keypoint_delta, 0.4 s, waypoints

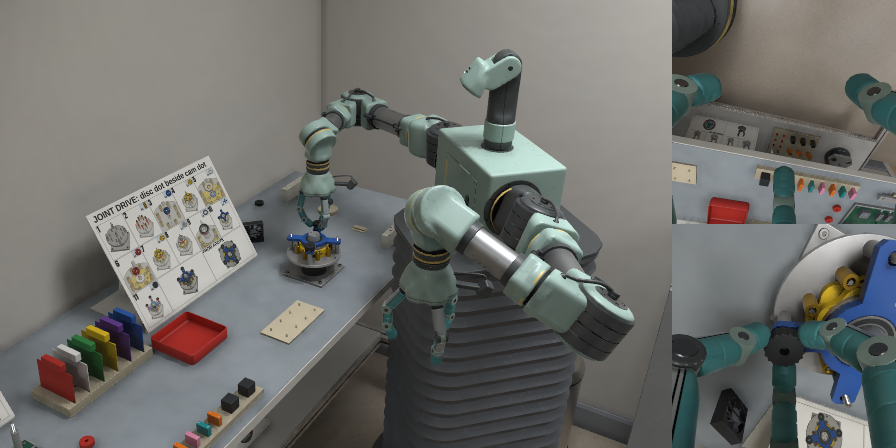R -37 887 1686, 0 100 0, -56 0 -83, 22, tips 0 -19 146, 17 9 147, -16 9 147. L 159 736 985, 0 100 0, 25 0 -97, 92, tips 0 54 147, 47 -27 147, -46 -27 146. Base. Camera 1004, 1 47 88, 100 -1 0

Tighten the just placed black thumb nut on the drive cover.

R500500500493499488507499514t500506498i489496495m509493495 L500500500501500496499500504t500500500i500500500m500500500 B500500500
